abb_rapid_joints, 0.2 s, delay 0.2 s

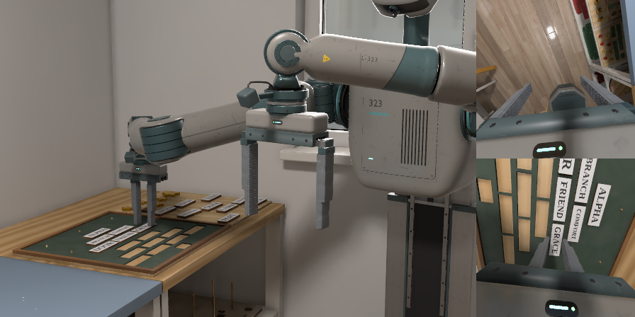R joints 80 21 100 109 -79 -88 -145, 262 -699 34, 0 0 -100, 24 -97 0, 33. L joints 103 18 -90 70 100 -98 53, 709 91 272, 0 0 -100, 0 -100 0, 128. Torso joints 673. Camera 1659 752 572, -77 -61 -18, -62 78 0
T_ROB_R: MoveAbsJ [80.2,20.9,99.5,109.0,-79.0,-87.5,-144.6], vmax, fine, tool0;
T_ROB_R: g_MoveTo 33.3;
T_ROB_L: MoveAbsJ [102.7,17.7,-89.5,69.9,99.8,-98.1,52.9], vmax, fine, tool0;
T_ROB_L: g_MoveTo 128.0;
Set_torso [672.9];

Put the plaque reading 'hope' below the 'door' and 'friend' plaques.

T_ROB_R: MoveAbsJ [83.0,22.6,99.6,116.6,-80.8,-86.9,-118.7], vmax, fine, tool0;
